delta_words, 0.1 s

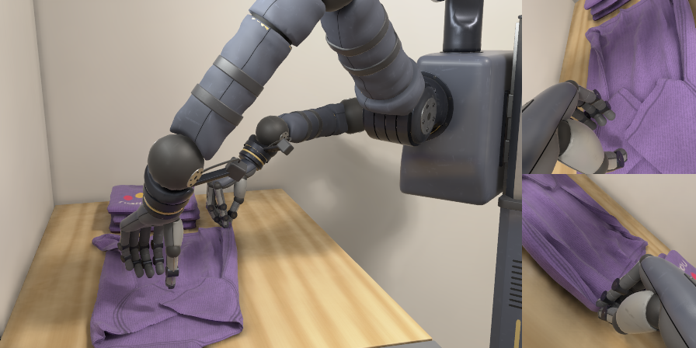R -82 395 1229, -8 99 -14, -89 -14 -43, 0, tips 14 41 124, 22 50 126, 3 50 125, -13 47 121, -27 49 109. L -157 360 866, 0 100 0, 53 0 -85, 39, tips 15 -20 124, 21 -73 125, 4 -74 125, -13 -75 122, -28 -76 109. Base. Camera 1226, 0 23 97, 100 2 0

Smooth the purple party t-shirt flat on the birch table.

R right 1 away 3 tipaway 1 cw 1 open 1t505533483i497481491m502491495r500501500l500500500 L left 2 away 3t500500500i500500500m500500500r500500500l500500500 B500500501
